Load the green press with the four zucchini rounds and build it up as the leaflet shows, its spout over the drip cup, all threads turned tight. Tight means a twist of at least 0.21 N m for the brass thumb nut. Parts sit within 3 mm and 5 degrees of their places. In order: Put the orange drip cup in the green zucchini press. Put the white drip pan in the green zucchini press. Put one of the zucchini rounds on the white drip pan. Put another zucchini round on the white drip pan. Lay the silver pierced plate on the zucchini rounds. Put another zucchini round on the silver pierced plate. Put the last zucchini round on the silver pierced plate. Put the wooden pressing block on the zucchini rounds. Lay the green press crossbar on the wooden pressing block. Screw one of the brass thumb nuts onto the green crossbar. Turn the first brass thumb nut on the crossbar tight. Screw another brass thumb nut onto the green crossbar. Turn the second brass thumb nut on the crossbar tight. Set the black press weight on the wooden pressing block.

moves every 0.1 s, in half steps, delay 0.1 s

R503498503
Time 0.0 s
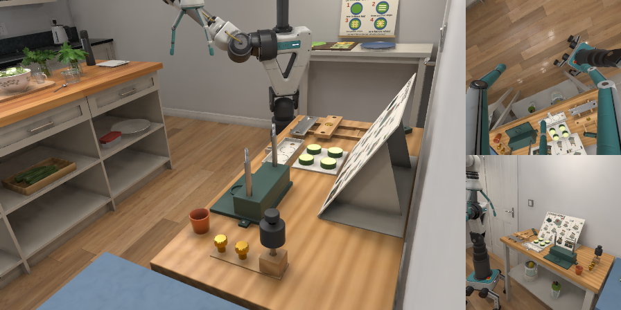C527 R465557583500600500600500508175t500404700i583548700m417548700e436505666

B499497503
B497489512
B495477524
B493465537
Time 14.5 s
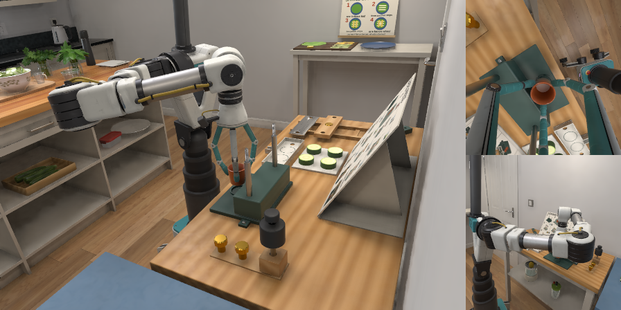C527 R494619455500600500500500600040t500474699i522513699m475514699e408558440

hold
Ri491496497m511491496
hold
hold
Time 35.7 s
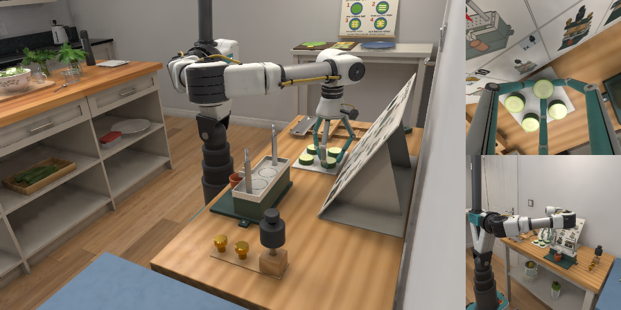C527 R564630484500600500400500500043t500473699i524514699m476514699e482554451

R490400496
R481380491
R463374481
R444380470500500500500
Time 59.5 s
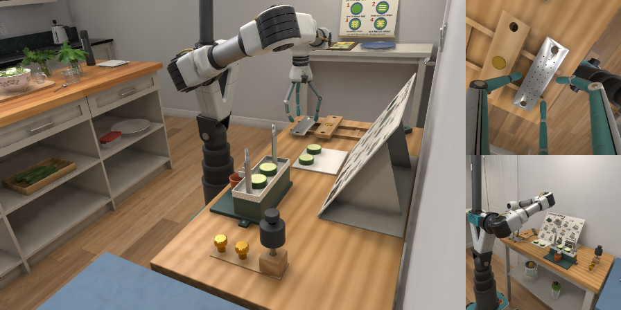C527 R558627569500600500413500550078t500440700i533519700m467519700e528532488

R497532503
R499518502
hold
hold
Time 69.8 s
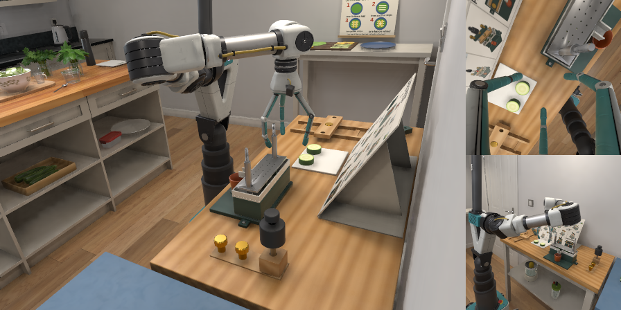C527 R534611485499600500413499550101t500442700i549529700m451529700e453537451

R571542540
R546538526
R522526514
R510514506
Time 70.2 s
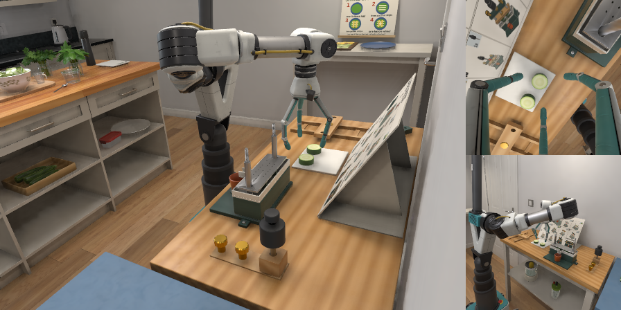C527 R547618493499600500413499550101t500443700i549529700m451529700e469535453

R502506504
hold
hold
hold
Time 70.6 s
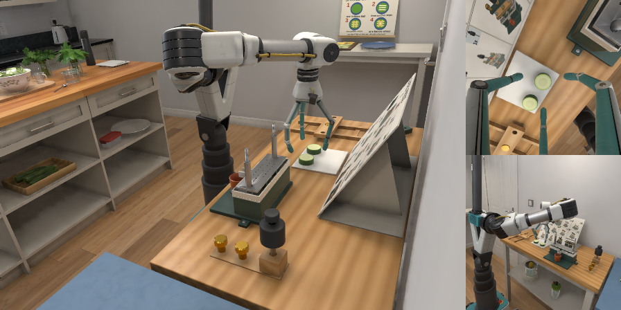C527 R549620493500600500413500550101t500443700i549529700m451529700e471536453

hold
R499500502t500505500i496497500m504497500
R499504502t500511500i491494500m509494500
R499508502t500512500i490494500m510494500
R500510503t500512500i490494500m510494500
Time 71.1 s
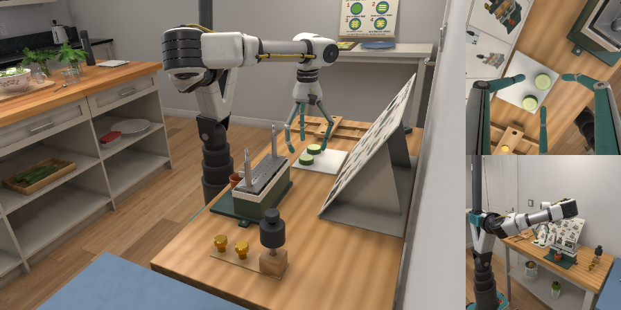C527 R549620493500600500413500550091t500449700i545526700m455526700e471536453

R500510503t500511500i490494500m510494500
R500510503t500505499i494496499m507497499
R497510503t500501500i499499500m501500500
R497510503t500501500i498499500m502499500
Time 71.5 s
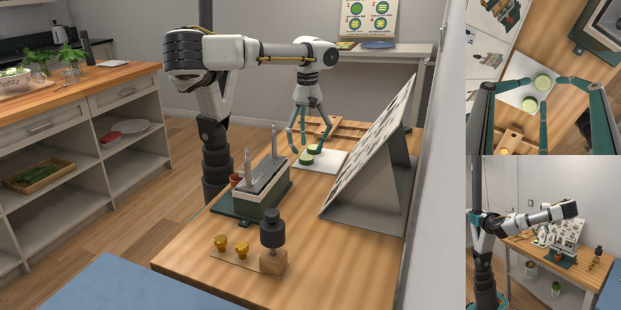C527 R549622493500600500413500550062t500462699i533518699m468519699e471537452

R499510502t500508499i490495498m509494498
R500510503t500502500i498499500m502499500
R500510503e498502499
R500510503
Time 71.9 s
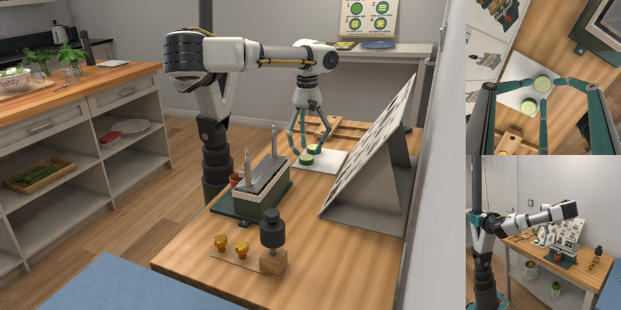C527 R548625493500600500413500550053t500466699i528516699m472516699e471537452

R499510504
R499510504
R497514503
R499518502
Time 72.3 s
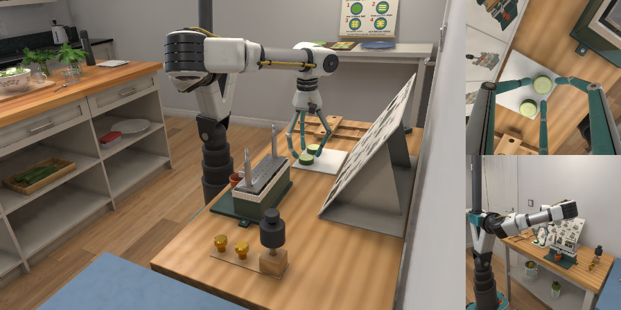C527 R548627493500600500413500550059t500464699i531518699m469518700e472537452

R499522502
R500522503
R500516503
hold
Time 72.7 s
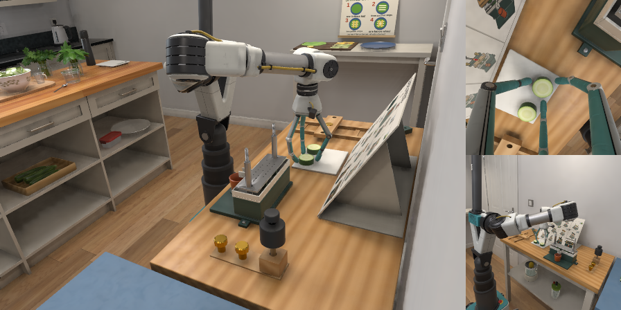C527 R548630493500600500413500550059t500464699i531518699m469518700e472539452

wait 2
Rt500503500i498499500m502498500
Rt500505500i496498500m504497500
Ri496498500m504497500
Rt500505500i496498500m505498500
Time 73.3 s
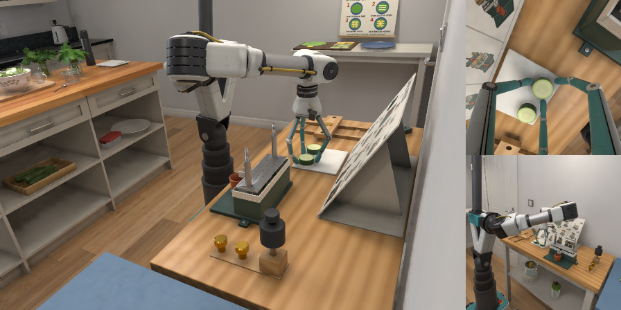C527 R548631493500600500413500550054t500467699i529517700m471517700e472539452

Rt500505500i496497500m505498500
Rt500505500i496497500m505498500
Rt500499500i499500500m500499500
Rt500504499i494497498m505496498
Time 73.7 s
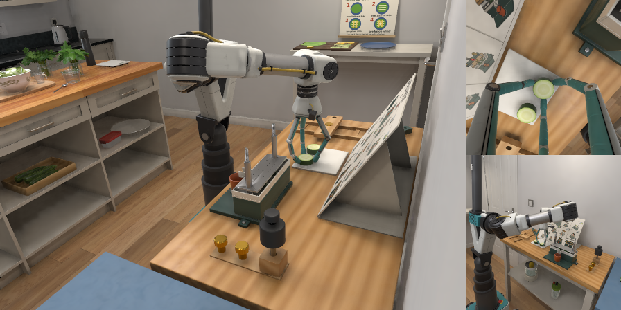C527 R548631493500600500413500550046t500471700i526515700m475515700e472539452

Rt500508498i489494497m511493497
Rt500511497i488493496m513493496
R500496503
R500488503
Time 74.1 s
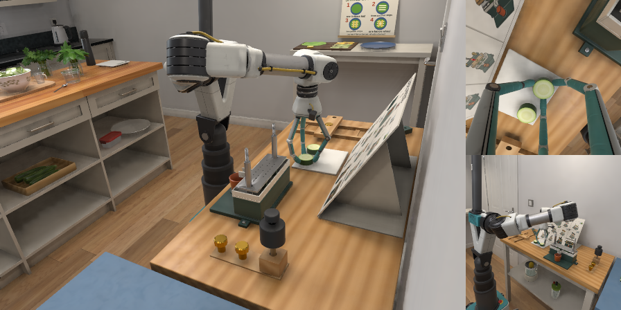C527 R548631493500600500413500550043t500472699i524514699m476514699e472539452

R499476502
R497452500
R494426498
R488398490e464470505
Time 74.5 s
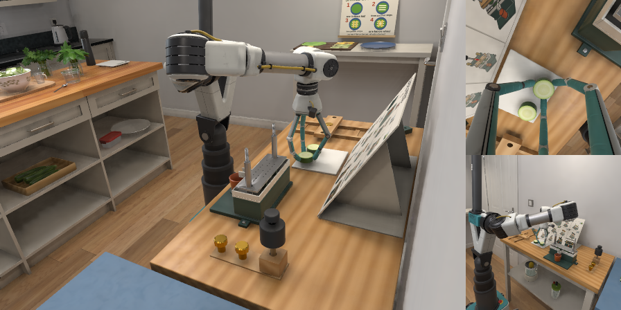C527 R548628493500600500413500550042t500473699i524514699m476515699e472539452

R479378479e448466505
R466372466
R457372455
R448380444
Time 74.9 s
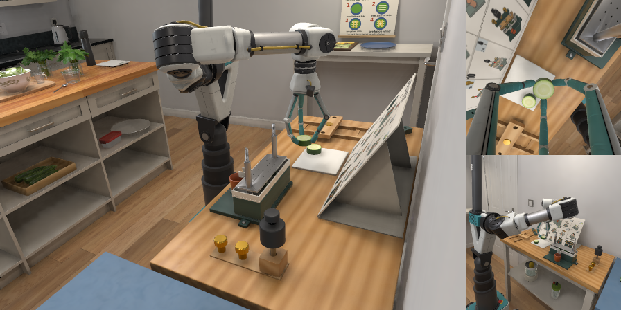C527 R546611490500600500413500550042t500473699i524514699m476515699e465533453

R442384436
R434392430e425502501
R429398426
R428406422
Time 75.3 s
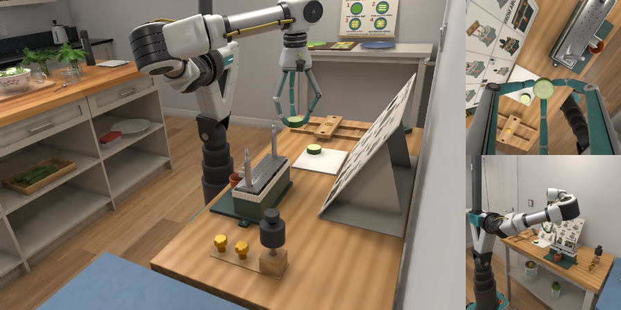C527 R537592479501600500413500550042t500473699i524514699m476515699e453533453

R424418416
R423454412
R423498415
R435554431e431566494
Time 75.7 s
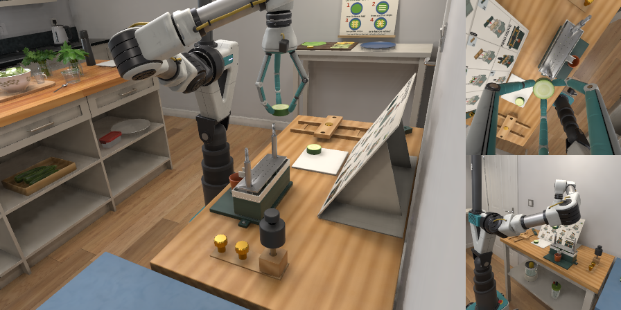C527 R525578465501600501413500550042t500473699i524514699m476515699e441535453

R454594449e439570494
R472614471e449568495
R485614487e463556497
R493592496
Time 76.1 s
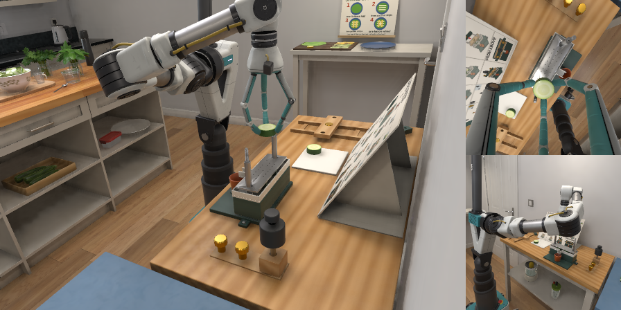C527 R516590455500600501413500550042t500473699i524514699m476515699e432546452

R497566500t500508498i488494497m512492496
R497538503
R500520503
R499508504
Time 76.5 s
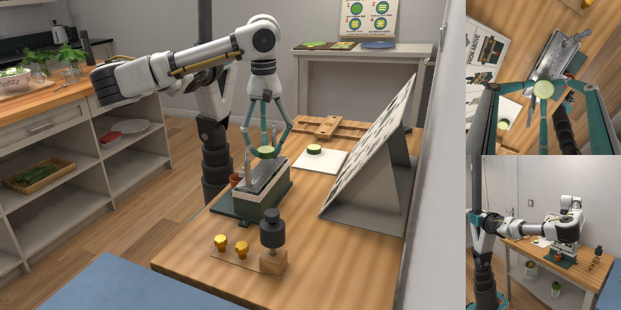C527 R515604454500600500413500550042t500473699i524514699m476514699e429551452

hold
hold
hold
hold
R502502501t500507499i490495498m510493498
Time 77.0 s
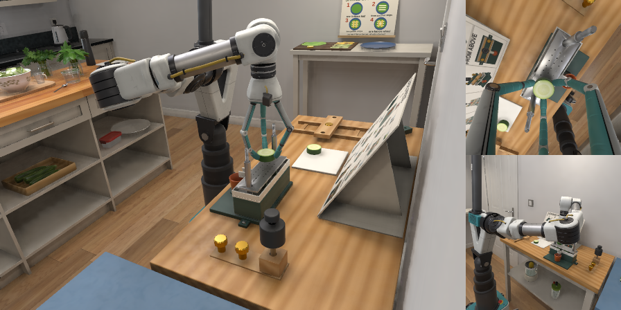C527 R515605454500600500413500550042t500473699i524514699m476514699e428552452

R503508500t500506499i492496498m508494498
R503516500t500505499i493496498m508495498
R502520501t500504499i494497499m507496498
R500522503i495497499
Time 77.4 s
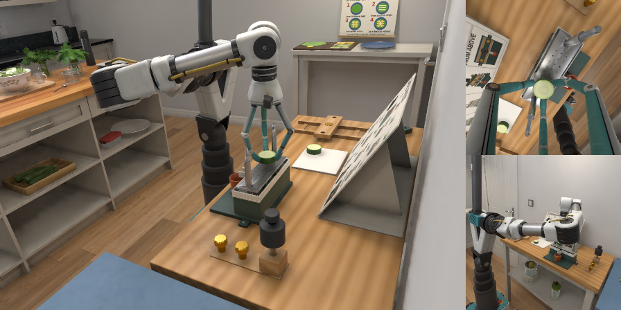C527 R515607454500600500413500550043t500472699i524514699m475514699e428552452

R500520503
Rm506497499
Rt500504500
R500500503
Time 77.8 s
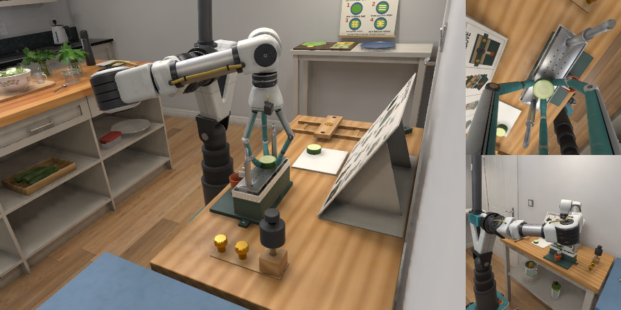C527 R515610454500600500413500550044t500472699i525514699m476514699e428553451

Ri495498499
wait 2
Rt500502499i498499499m503498499
Rt500499500i500499500m500499500
Ri501500500m499500500
Rt500498500i501501500m499501500
R500490503t500498500i502501500m498501500
R499476504t500497500i502502500m498502500
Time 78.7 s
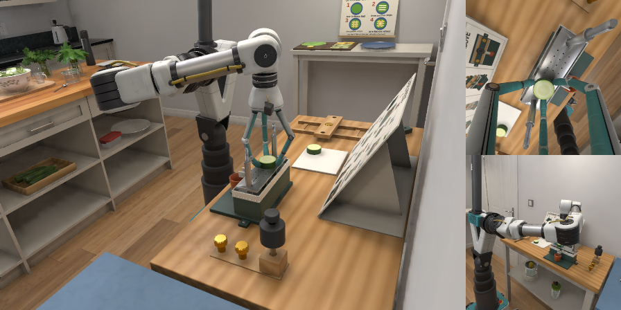C527 R515610454500600500413500550047t500470699i526515699m474515700e428553451

R499450504t500494500i504502500m495503500
R499426504i504502500m496502500
R503396508
R507378519e523450504
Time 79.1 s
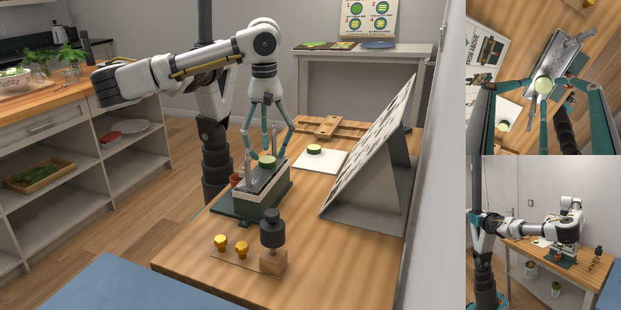C527 R515605454500600500413500550057t500465699i530517699m470518700e429552451

R520378544
R533396568
R549442596
R559488609
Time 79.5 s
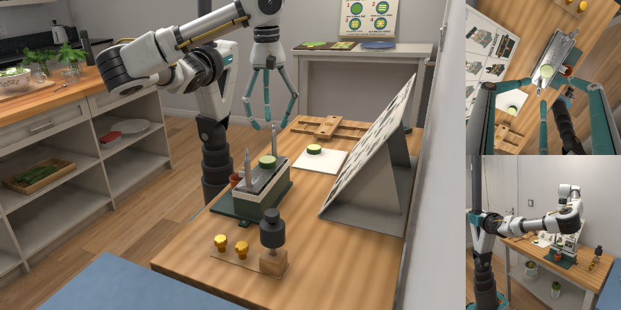C527 R518586459500600500413500550059t500464699i531518699m469518700e434542452

R565532614e560464501
R566558610e562472501
R568572604e571474503
R571576601
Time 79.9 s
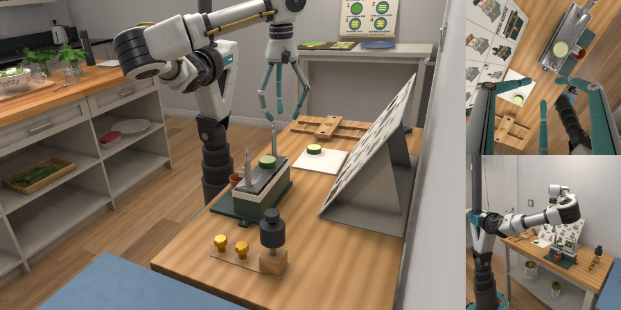C527 R528587476499600499413500550059t500464699i531518699m469518700e446534453

R575576600
R578576596
R579578595e603488512
R580578591e611492519
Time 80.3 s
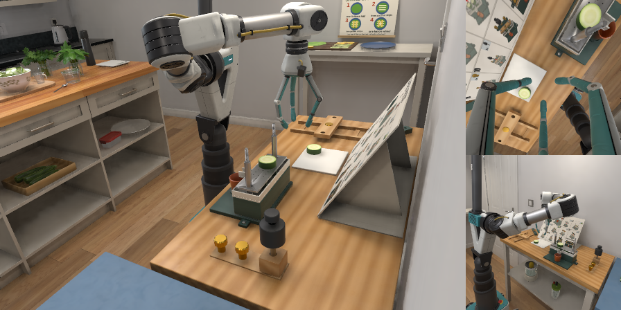C527 R542602494499600500413499550059t500464699i531518699m469518700e461530454

R577576582e604496521
R569570573
R554558557
R537544540500498497500
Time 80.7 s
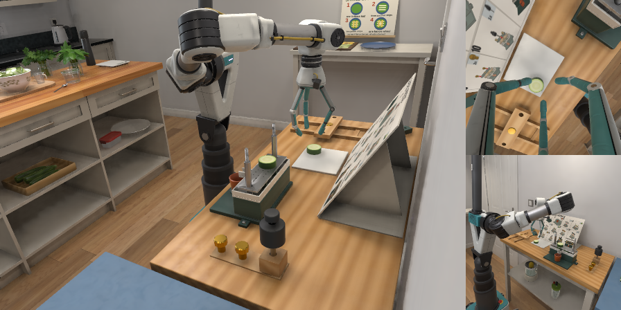C527 R555614507499600500413499550059t500464699i531518699m469518700e480528458

R520526523
R508516512
hold
hold
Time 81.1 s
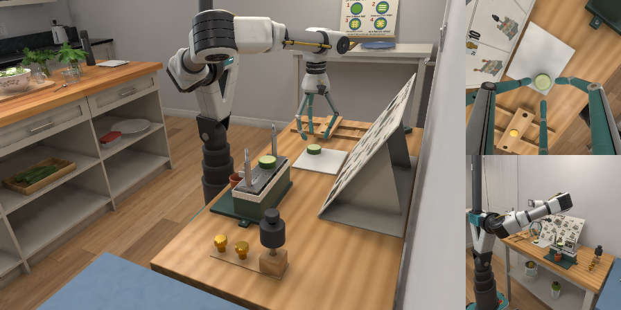C527 R558620510500600500413500549059t500464699i531518699m469518700e488529460

hold
hold
R500512503
R500528503
R500546503
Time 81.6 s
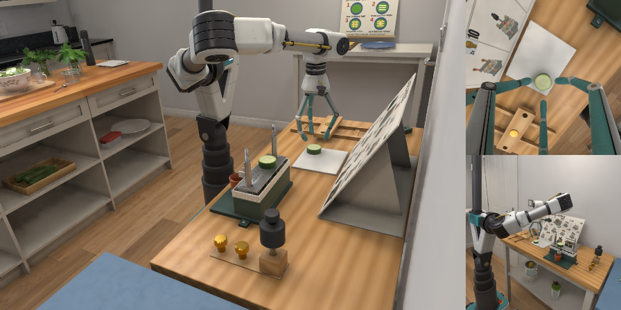C527 R559620510500600500413500549059t500464699i531518699m469518700e488530460

R500554503
R500548503
R500536503
R500520503
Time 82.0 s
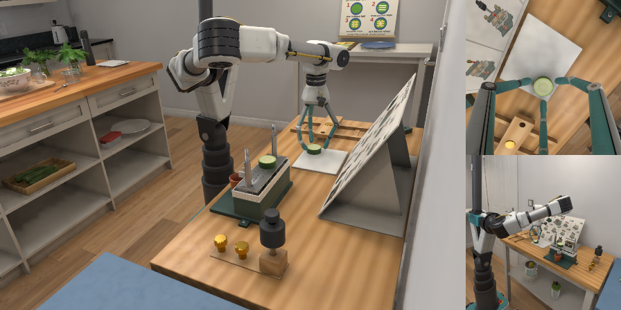C527 R559628510500600500413500549059t500464699i531518699m469518700e490533459

hold
hold
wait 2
Rt500505500i496498500m504497500
hold
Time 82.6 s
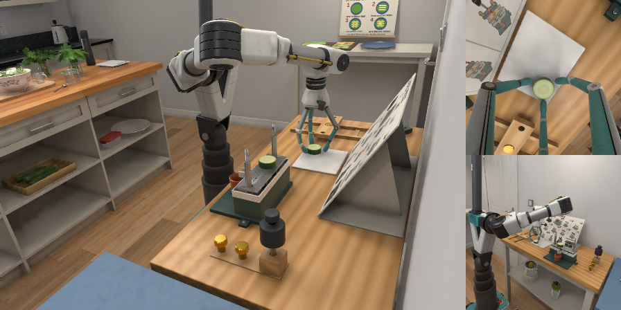C527 R559631510500600500413500549059t500464699i531518699m469518700e491535459

Rt500505500i496498500m504497500
Rt500505500i496498500m505498500
Rt500505500i496498500m505498500
Rt500505500i496498500m505498500
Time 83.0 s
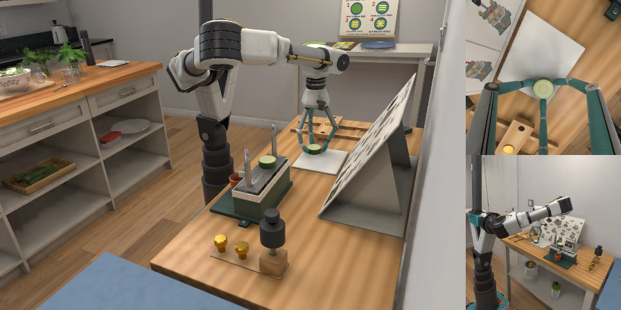C527 R559631510500600500413500549047t500470699i526515699m474515700e491535459

Rt500502499m503498499
Rt500506498i492495498m509494497
Rt500509497i487492496m513492496
hold
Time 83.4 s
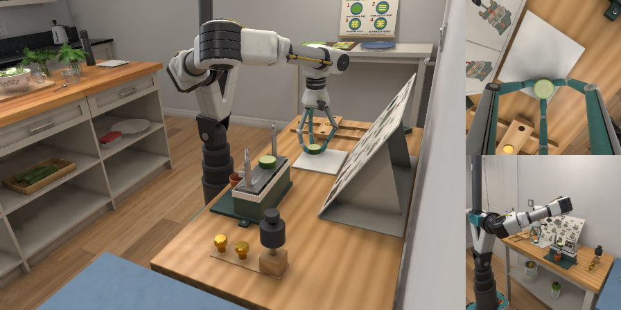C527 R559631510500600500413500549044t500472699i525515700m476514699e491535459

R497494503
R497486503
R497468503e486488498
R499446502e480476501
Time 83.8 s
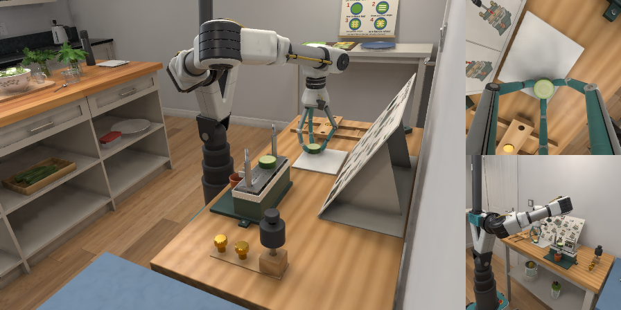C527 R559630510500600500413500549043t500473699i525514699m476514699e491534459

R497420500
R494394495
R488374487
R481364479
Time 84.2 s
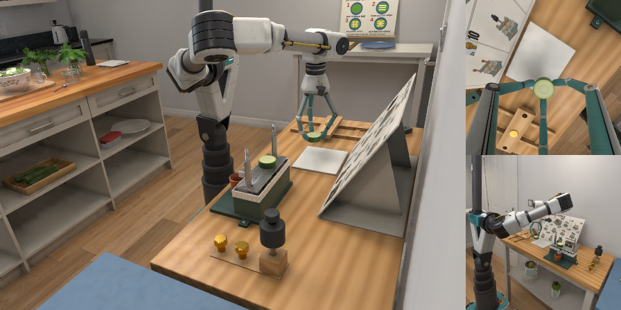C527 R558617510500600500413500549043t500473699i525514699m476514699e487530460

R472366465e436466498
R463372454e429474494
R452386437e417484489
R439404424e409500482
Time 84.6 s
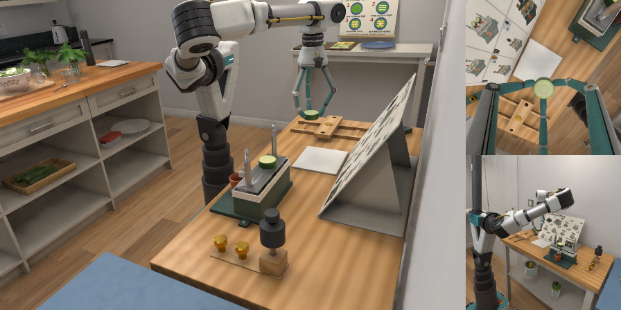C527 R555598505501600500413501549042t500473699i525514699m476514699e478524460

R431426409
R423448399
R419464392
R416476390
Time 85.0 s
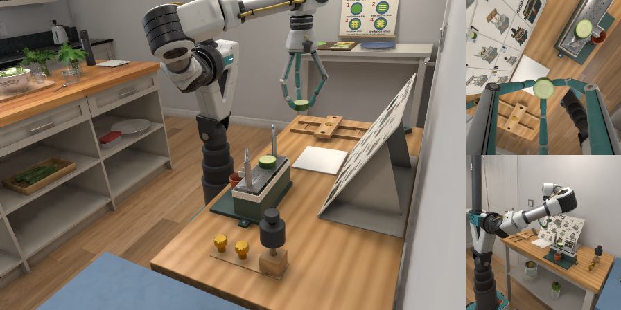C527 R542584488501600500413501549042t500473699i525514699m476514699e462525456

R416480390e404550483
R416484390499502502500e407550488
R416486390e414550492
R416490390e420554494
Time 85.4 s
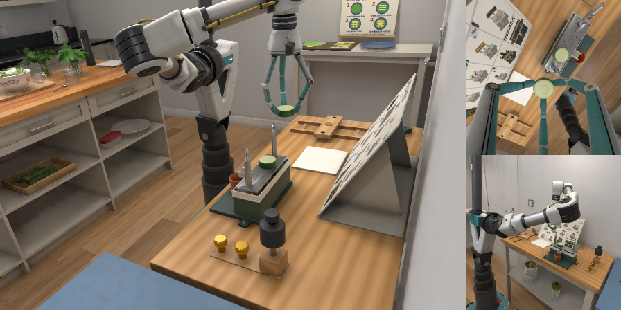C527 R528581469501600500413501550042t500473699i525514699m476514699e446533453

R417504391
R420524394
R426550405
R439578418
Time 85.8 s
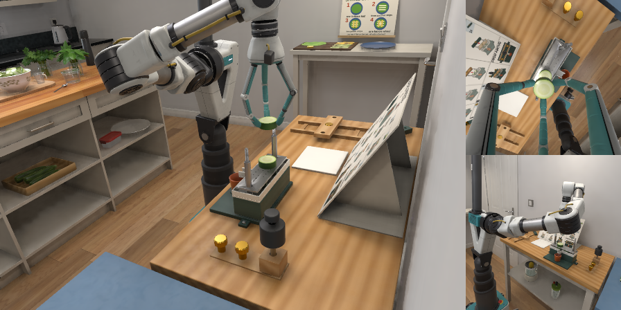C527 R515583451501600501413500550042t500473699i525514699m476514699e434542452

R453594441
R470598464
R485582484
R494558495
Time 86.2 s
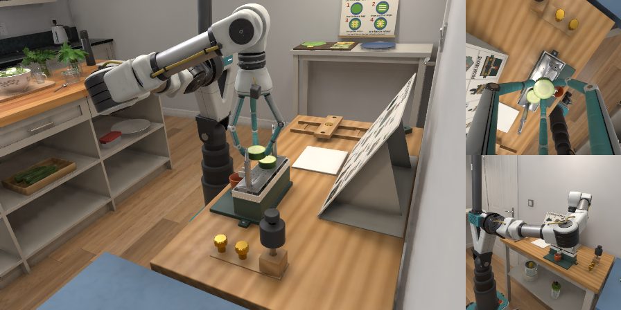C527 R508596441500600500413500550042t500473699i525514699m476514699e425554452

R497534500
R499518502
R500508503
R500502503
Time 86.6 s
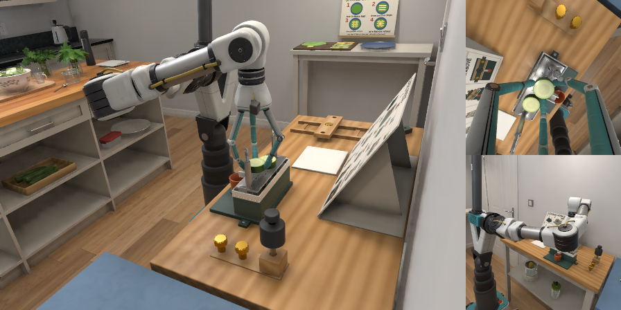C527 R507605440500600500413500550042t500473699i525514699m476514699e423558453

hold
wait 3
R500502503t500506499i490494497m511495497
R502508504t500505500i491495498m509496498
R503516503t500504500i492496498m508497498
